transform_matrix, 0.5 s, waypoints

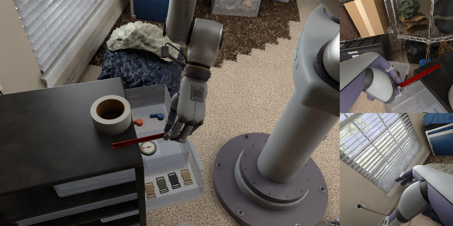R 564 -117 787, 57 72 -40, 72 -67 -20, 106, tips 16 -12 136, 28 115 137, 6 116 138, -18 116 134. L 366 424 679, 30 24 -92, 55 -83 -4, 5, tips 18 -39 136, 23 -63 137, 6 -60 137, -11 -28 72. Camera 206 824 1244, 25 -61 -75, -91 -42 5
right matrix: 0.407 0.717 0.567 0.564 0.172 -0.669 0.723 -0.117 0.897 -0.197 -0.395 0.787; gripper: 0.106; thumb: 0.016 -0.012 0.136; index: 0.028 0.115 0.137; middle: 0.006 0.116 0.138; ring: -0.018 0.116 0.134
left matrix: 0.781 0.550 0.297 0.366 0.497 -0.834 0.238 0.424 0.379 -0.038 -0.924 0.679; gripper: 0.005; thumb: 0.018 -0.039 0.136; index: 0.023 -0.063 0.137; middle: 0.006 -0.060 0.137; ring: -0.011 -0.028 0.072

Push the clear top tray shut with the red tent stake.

right matrix: 0.407 0.717 0.567 0.563 0.172 -0.669 0.723 -0.117 0.897 -0.196 -0.395 0.788
left matrix: 0.766 0.576 0.285 0.299 0.523 -0.817 0.244 0.315 0.373 -0.038 -0.927 0.669; gripper: 0.000; thumb: 0.021 -0.073 0.119; index: 0.022 -0.046 0.129; middle: 0.005 -0.043 0.128; ring: -0.011 -0.028 0.070
